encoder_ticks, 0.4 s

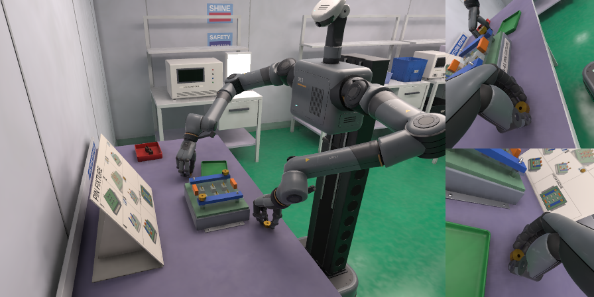R joints 47 61 -68 101 65 -37 7, 593 -157 871, -1 -1 -100, 70 72 -1, 21, tips 17 27 124, 25 64 125, 6 64 125, -13 40 66. L joints 26 88 -54 121 104 -37 -50, 431 258 870, -1 0 -100, -28 96 0, 21, tips 17 -26 124, 25 -62 125, 6 -63 125, -13 -40 67. Torso joints 710. Camera 862 953 1521, -32 -84 -43, -93 36 0
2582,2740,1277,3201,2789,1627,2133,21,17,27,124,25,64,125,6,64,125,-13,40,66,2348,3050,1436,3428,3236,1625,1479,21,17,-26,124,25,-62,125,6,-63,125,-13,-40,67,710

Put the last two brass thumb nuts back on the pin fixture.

2582,2740,1277,3201,2789,1627,2133,3,18,40,120,25,59,123,6,59,122,-13,40,63,2351,3061,1444,3439,3244,1621,1485,4,18,-39,121,25,-56,123,6,-59,123,-13,-41,62,710
